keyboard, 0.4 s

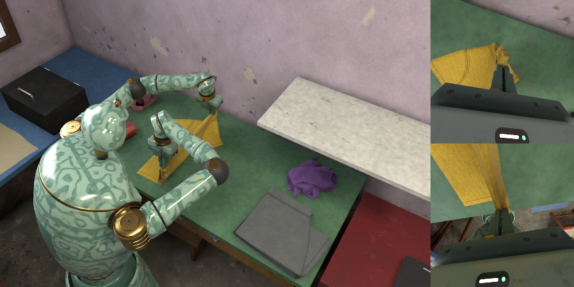R -209 1173 1014, -8 99 -11, 86 1 -52, 5. L -16 1172 1328, 14 97 22, 85 -1 -53, 3. Base. Camera 1296, 0 72 69, 100 0 0

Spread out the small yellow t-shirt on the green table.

R> a20 r24 w14 z2 L> a25 r28 w14 x3
